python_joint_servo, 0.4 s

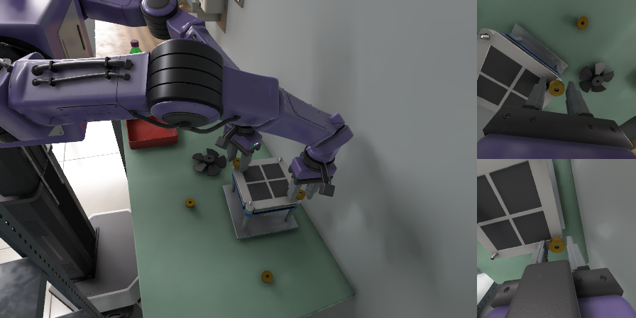R joints 113 25 27 63 -22 -70 -56, 625 -313 154, 0 0 -100, 100 -5 0, 40. L joints 94 -22 67 46 -44 -89 119, 490 -175 153, 0 -1 -100, -46 89 0, 40. Torso joints 815. Base. Camera 288 -655 696, 27 64 -71, 96 -27 13
right.servo_j([1.978, 0.432, 0.466, 1.108, -0.376, -1.217, -0.972])
right.gripper.move(0.040)
left.servo_j([1.635, -0.391, 1.175, 0.803, -0.765, -1.562, 2.071])
left.gripper.move(0.040)
torso.move(0.815)
base.move(0.000, 0.000, 0.000)

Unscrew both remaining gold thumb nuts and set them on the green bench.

right.servo_j([2.028, 0.305, 0.254, 1.104, -0.131, -1.152, -0.113])
left.servo_j([1.567, -0.375, 1.295, 0.789, -0.878, -1.644, 1.119])
torso.move(0.814)
